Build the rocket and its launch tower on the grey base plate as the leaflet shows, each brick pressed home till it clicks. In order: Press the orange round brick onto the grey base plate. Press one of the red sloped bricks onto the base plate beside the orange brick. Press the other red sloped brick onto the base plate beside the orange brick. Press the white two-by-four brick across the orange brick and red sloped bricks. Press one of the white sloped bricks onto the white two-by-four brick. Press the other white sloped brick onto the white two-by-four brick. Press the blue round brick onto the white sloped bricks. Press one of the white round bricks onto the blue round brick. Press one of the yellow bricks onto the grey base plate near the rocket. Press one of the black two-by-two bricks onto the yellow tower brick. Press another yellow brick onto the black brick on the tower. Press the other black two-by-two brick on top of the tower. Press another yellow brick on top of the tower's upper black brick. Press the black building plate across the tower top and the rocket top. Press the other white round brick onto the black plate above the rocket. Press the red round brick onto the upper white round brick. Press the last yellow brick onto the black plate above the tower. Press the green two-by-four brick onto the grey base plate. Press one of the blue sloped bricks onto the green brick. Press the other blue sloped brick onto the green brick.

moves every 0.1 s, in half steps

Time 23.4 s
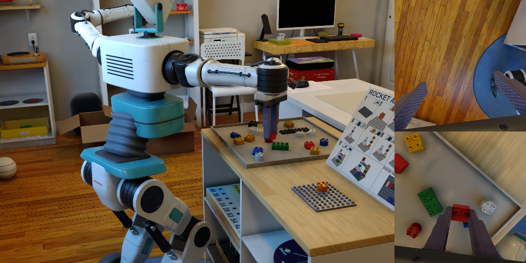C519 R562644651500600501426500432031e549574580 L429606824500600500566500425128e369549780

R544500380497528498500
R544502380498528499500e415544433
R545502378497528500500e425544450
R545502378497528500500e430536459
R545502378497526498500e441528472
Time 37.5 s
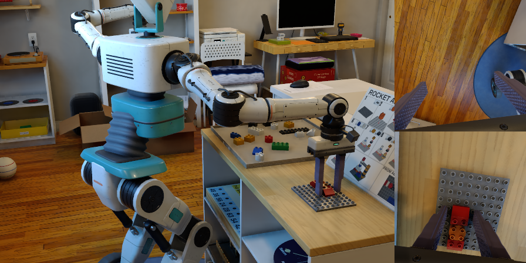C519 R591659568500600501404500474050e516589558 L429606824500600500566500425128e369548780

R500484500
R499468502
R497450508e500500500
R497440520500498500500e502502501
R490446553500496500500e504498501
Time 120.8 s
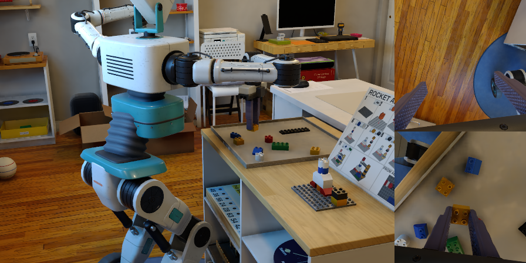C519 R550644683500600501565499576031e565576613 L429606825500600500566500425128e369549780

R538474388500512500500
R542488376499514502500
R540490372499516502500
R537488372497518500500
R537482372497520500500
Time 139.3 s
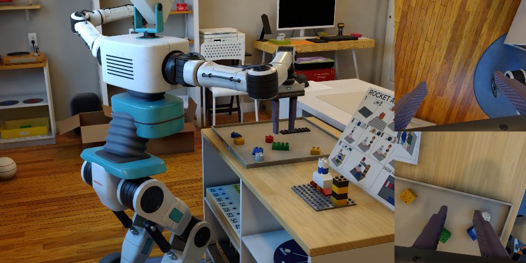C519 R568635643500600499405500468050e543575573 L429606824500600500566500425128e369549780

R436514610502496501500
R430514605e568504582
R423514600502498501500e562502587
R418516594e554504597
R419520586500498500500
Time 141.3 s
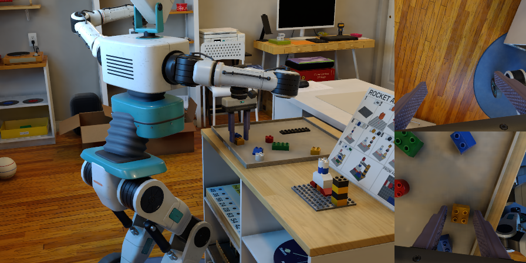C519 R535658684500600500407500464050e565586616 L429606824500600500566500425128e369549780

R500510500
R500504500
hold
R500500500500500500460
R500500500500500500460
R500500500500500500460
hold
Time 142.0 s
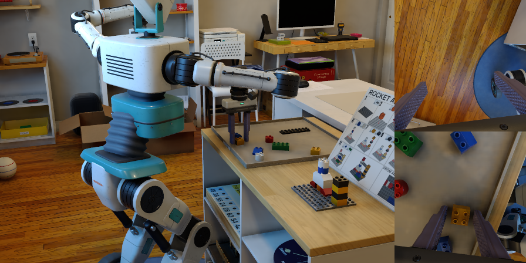C519 R535659684500600500407500463045e565586616 L429606824500600500566500425128e369549780

hold
R500500500500500500466
hold
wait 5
R500484500
R500466500
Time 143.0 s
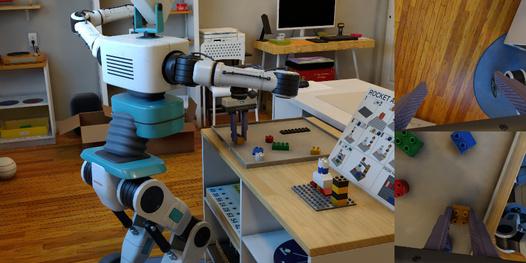C519 R535657684500600500407500463031e565586616 L429606824500600500566500425128e369549780

R503446492
R509430482e499462479
R521424453
R534428426499502502500
R542438406
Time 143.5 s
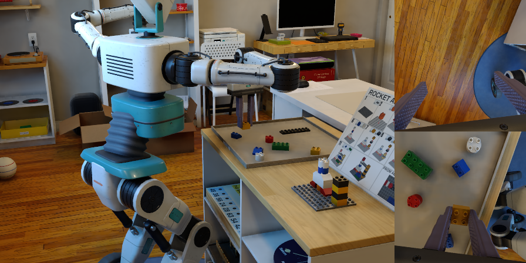C519 R541638672500600501407500464031e562577603 L429606824500600500566500425128e369549780

R546446397497502500500
R548450391498504499500
R549454389
R549458389498502499500
R551462388497504500500
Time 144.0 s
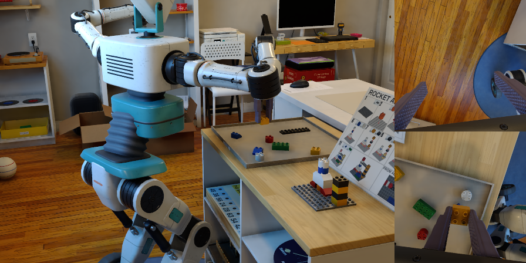C519 R554625643500600501406500467031e542574572 L429606824500600500566500425128e369549780

R552466386497504500500e423506439
R553472385e429510451
R553482385498504499500e433504459
R554490383e433478466 Le500500500
R554498383496504499500e435454473
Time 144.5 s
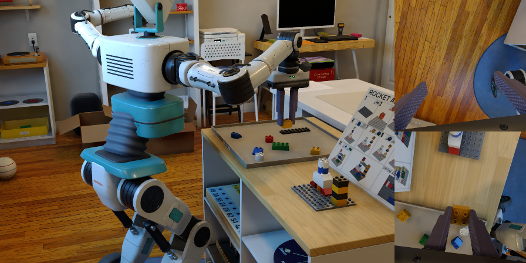C519 R568620611499600501405500470031e521574559 L429606824500600500566500425128e369549780

R554504380496504499500e449454484
R556510381497504498500e464472490
R556518381
R554526383498502499500
R556530384498504499500
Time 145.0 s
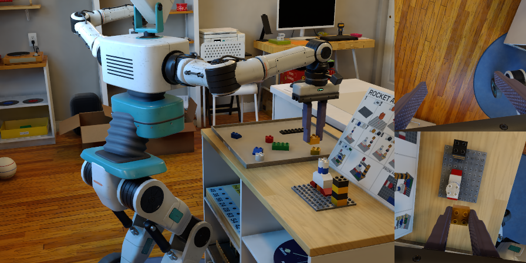C519 R583624580499600501404500472031e512567556 L429606824500600500566500425128e369549780

R555532386
R552534389497502498500e525512507
R544538403
R536542424496502499500
R524540453
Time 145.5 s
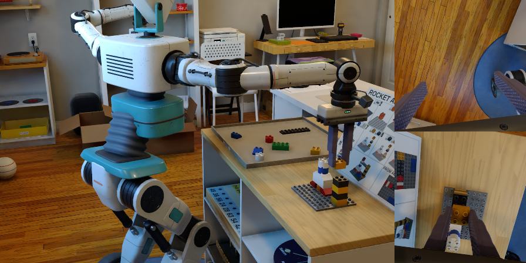C519 R594633555500600500403500474031e518569558 L429606824500600500566500425128e369549780

R513534477
R506522492
R502508497
hold
R500500500
hold
R500506500
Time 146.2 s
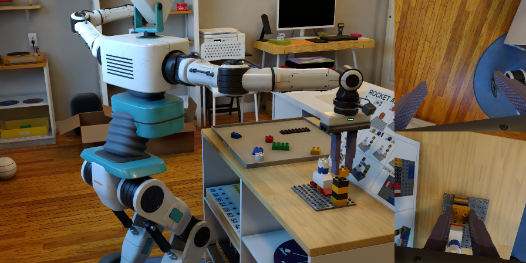C519 R595637553500600499403500474031e520569558 L429606824500600500566500425128e369549780

R500510500
R500510500
R500508500
R500506500
R500506500
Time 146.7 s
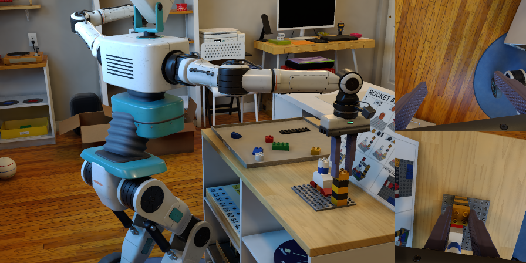C519 R595639553500600499403500474031e520569558 L429606824500600500566500425128e369549780

R500512500
R500518500
R500522500
R500520500
R500522500
hold
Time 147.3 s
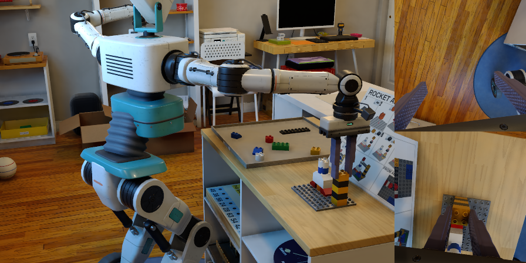C519 R595640553501600499403501475031e520569559 L429606825500600500566500425128e369549780

hold
R500512500
R500504500500500500519
R500502500
hold
hold
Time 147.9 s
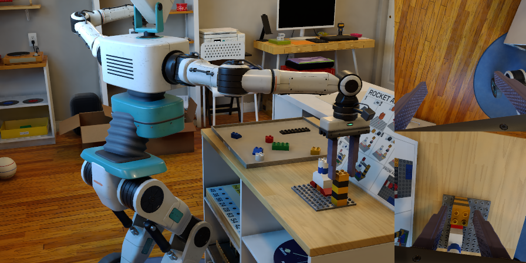C519 R595640553501600499403501475050e520569558 L429606824500600500566500425128e369549780

R500498500
R500484500
R500468500
R500450507500502500500e500500500
R500442520500506500500
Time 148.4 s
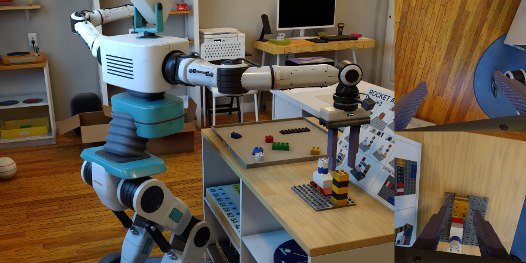C519 R595632554501600500403501476050e519569558 L429606824500600500566500425128e369549780

R502452550500512500500
R502470582500518503500
R503488611502524501500
R504502624500528500500
R503512628500532500500
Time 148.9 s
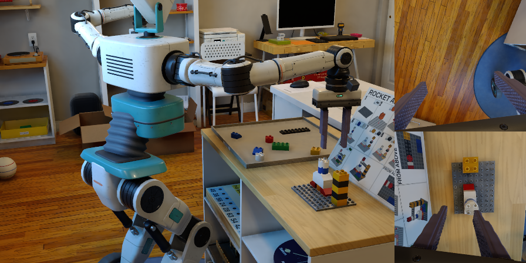C519 R596627581501600499400501497050e523568560 L429606824500600500566500425128e369549780

R503514628502534501500e543516520
R502514630503536500500
R502514630503538500500
R503516628502538501500
R503516628502540501500
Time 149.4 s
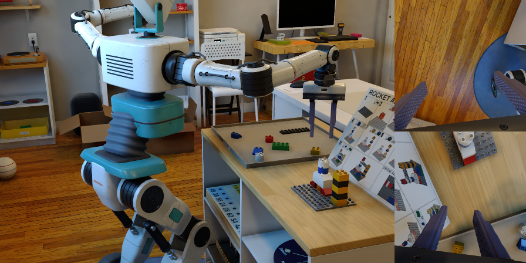C519 R596631616500600499405500531050e537572568 L429606824500600500566500425128e369549780

R503514628501542498500
R503514628501542498500
R503514628500540500500
R503514628502540501500
R504514626503540500500
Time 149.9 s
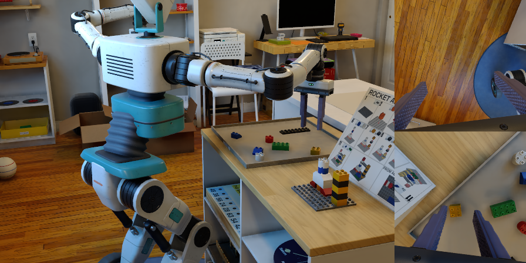C519 R597635651500600499423500564050e555579587 L429606824500600500566500425128e369549780

R504514626501540498500e550518593
R503514628501540498500e545512602
R504512629501538498500e537510606
R503514628501536498500
R503514628501534498500
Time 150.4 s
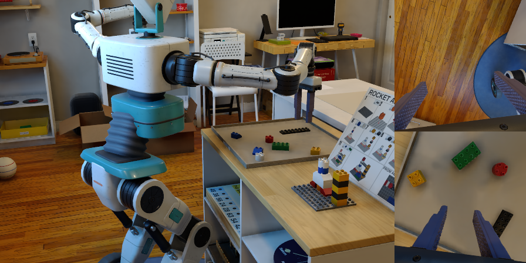C519 R597638686500600499451500587050e566583616 L429606824500600500566500425128e369549780

R503514628501532498500
R502518622501528498500
R503524605501522498500
R503530585501518498500
R504532554501512498500
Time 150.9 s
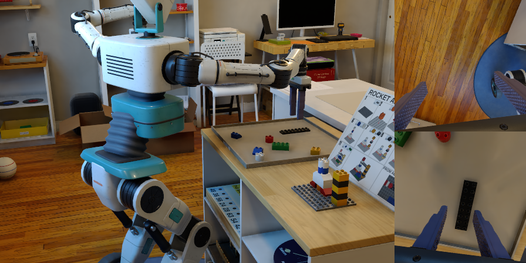C519 R597645715500600499471501596050e565585647 L429606824500600500566500425128e369549780

R502530527501508498500
R501520508
hold
hold
hold
hold
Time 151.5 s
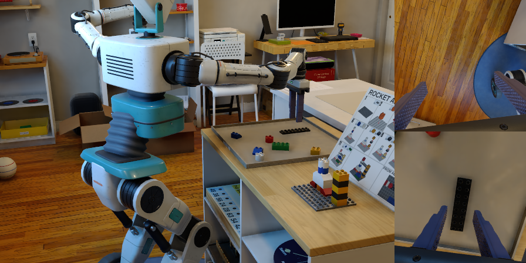C519 R598648717500600500474500596050e564586650 L429606824500600500566500425128e369549780

hold
R500500497
hold
hold
hold
R499518502
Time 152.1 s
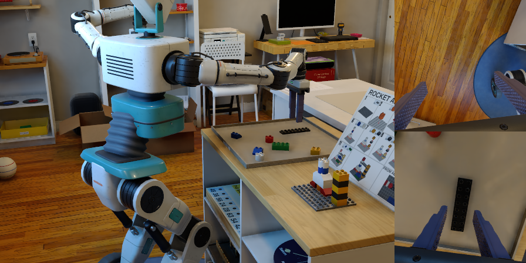C519 R597648716500600500474500596050e564586649 L429606824500600500566500425128e369549780

R497536500
R498548499
R500548500
R500540500
R500528500
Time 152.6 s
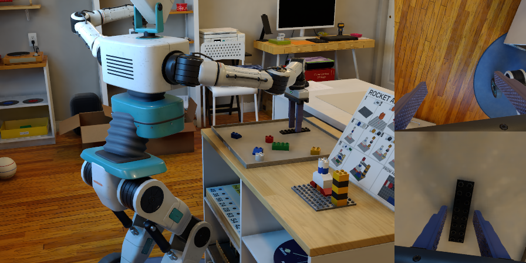C519 R597659716500600500474500596050e563591650 L429606824500600500566500425128e369549780

R500514500
hold
hold
R500500500502500501460
R500500500502500501460
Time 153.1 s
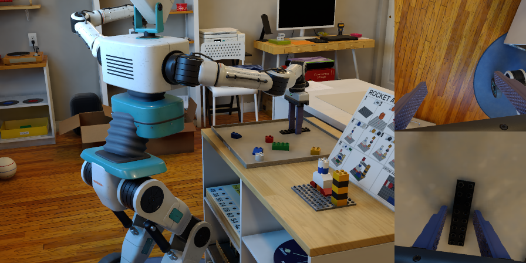C519 R597661716500600500474500596049e563592650 L429606824500600500566500425128e369549780

R500500500500500500460
hold
R499500502500500500466
hold
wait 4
R500484500
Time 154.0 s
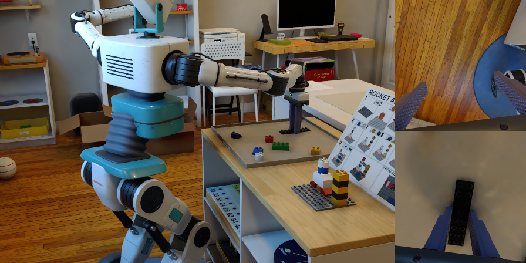C519 R597661717500600500474500596031e563592650 L429606824500600500566500425128e369549780

R500464497
R500444490500496500500
R499432474500492500500
R498434440500484500500
R497444405500478500500
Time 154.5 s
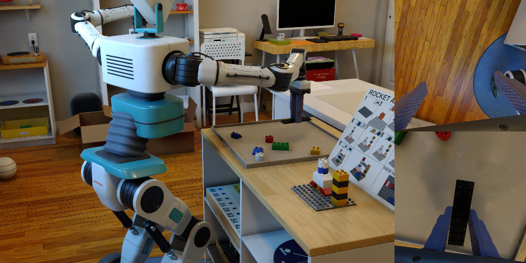C519 R597646710501600500467500595031e566586641 L429606824500600500566500425128e369549780

R496460384500472503500
R494470372498466503500
R494476367498464503500
R494478367499462502500
R494478367499460502500
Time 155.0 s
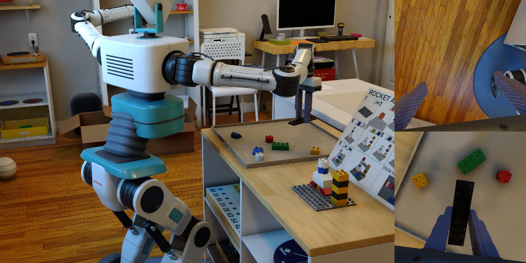C519 R596637676501600501440500580031e564583609 L429606824500600500566500425128e369549780

R494478367499458502500
R494476367499456502500
R494476367499456502500
R495478368499456502500
R495476368499456502500
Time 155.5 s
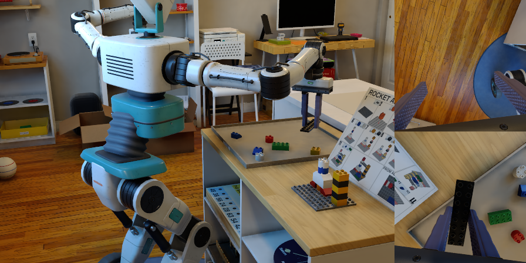C519 R594631640500600501413500549031e550577580 L429606824500600500566500425128e369549780

R494476370499456502500
R494476370499458502500
R495478368500458500500
R495478368500458500500e436486456
R495482368498460499500
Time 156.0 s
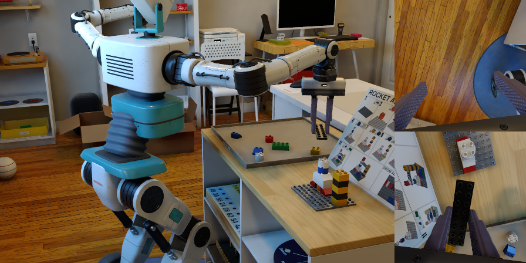C519 R593624603500600501401500512031e530571564 L429606824500600500566500425128e369549780

R496488371497462500500
R494498372499466502500
R495510378500470500500
R497528399498474499500
R497542428498480499500
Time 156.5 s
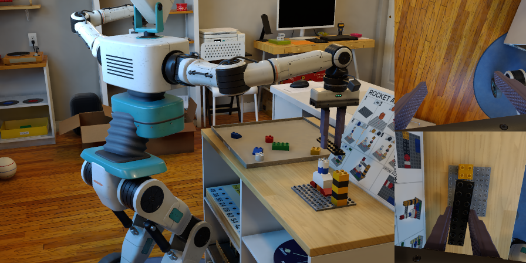C519 R592626571500600501402500482031e519568558 L429606824500600500566500425128e369549780

R499544459497486500500e491510496
R499538482498492499500e495512496
R501522496498496499500e498504499
Re500500500
hold
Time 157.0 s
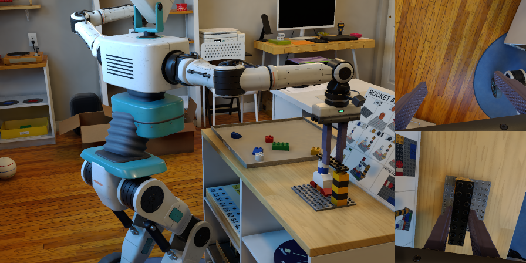C519 R592634565500600500403500475031e517569557 L429606824500600500566500425128e369549780

R502500501
hold
hold
R500504500
R500510500
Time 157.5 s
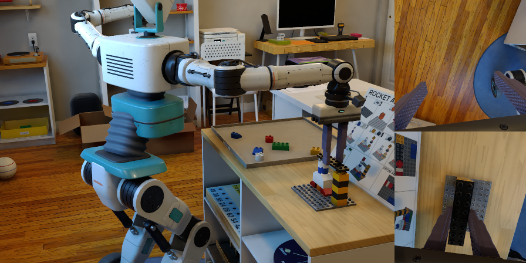C519 R592634565500600500403500475031e517569557 L429606824500600500566500425128e369549780

R500510500
R500506500
R500506500
R500508500
R500512500
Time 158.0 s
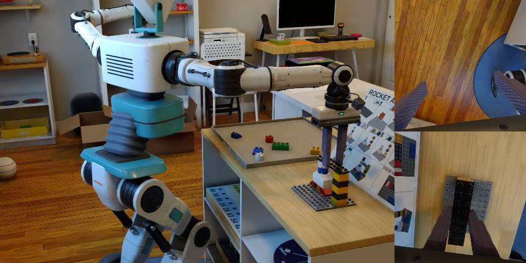C519 R592636565500600500403500475031e517569557 L429606824500600500566500425128e369549780

R500518500
R500522500
R500526500
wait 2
R500524500
R500528500
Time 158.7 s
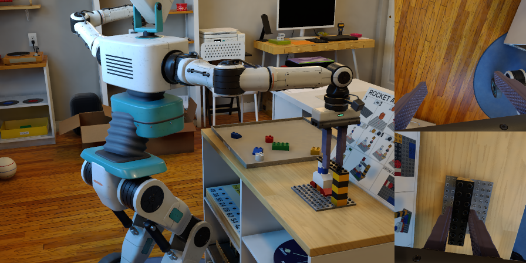C519 R592637565501600500403501475031e517569557 L429606825500600500566500425128e369549780

R500534500
R500536500
hold
R500524500
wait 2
R500512500
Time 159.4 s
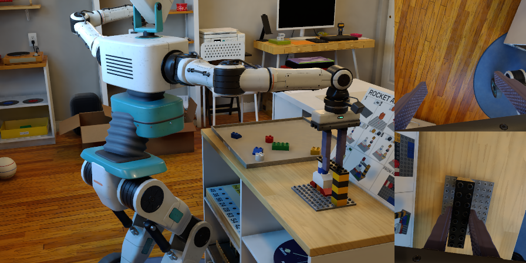C519 R592639565501600500403501475031e517569557 L429606825500600500566500425128e369549780

R500504500502500501519
R500500500
hold
hold
R500496500
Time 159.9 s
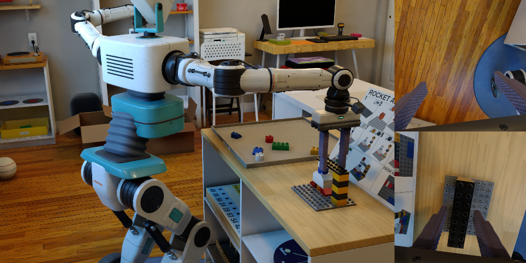C519 R592639565500600501403500475050e517569557 L429606824500600500566500425128e369549780

R500474500
R498454509
R488464546
R479488577e494500498
R485500559e498506499
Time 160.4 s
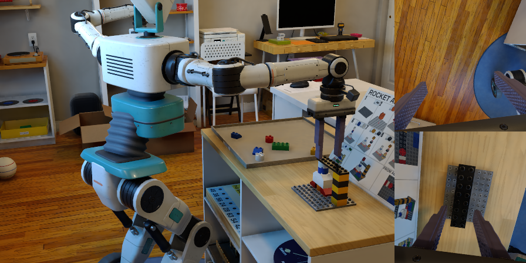C519 R590632571500600501403500475050e516568557 L429606824500600500566500425128e369549780

R493502522
hold
R500500500500500500460
R501500498500500500460
R500500500500500500460
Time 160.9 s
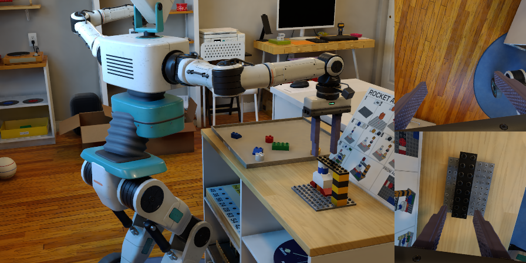C519 R589632577500600500403500475050e516569557 L429606824500600500566500425128e369549780

hold
R500500500500500500478
hold
hold
hold
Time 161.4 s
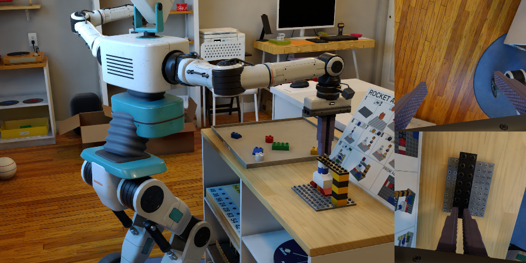C519 R589632577500600500403500475010e516569557 L429606824500600500566500425128e369549780

hold
hold
R500502500
R500508500
R500514500
R500518500
